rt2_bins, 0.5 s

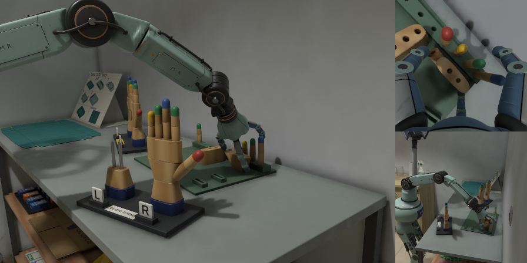R 776 -126 68, 57 16 -80, 27 -96 0, 128, tips 0 -72 146, 62 36 147, -62 36 147. Base. Camera 24 -882 372, 59 78 -22, 79 -61 -3

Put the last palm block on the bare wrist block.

0 132 129 122 128 128 128 25 128 128 128 128 128 128 128 128 128 128 128 128
